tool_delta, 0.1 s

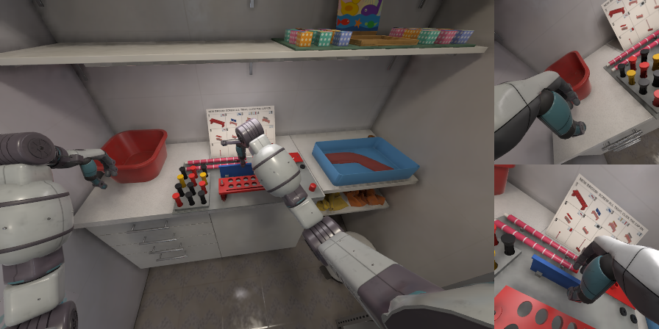R -26 541 636, 1 100 -1, -13 1 99, 45, tips 22 24 153, 30 90 155, 6 90 155. L -535 460 431, 0 100 -1, 13 -1 -99, 43, tips 21 -26 153, 30 -89 155, 6 -90 154. Base. Head -8 42. Camera 1552, 0 67 74, 100 0 0

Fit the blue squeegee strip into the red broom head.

R504521503499500500486t500509500i500495500m500495500 L500500500500500500499t500500500i500500500m500500500 B500500500
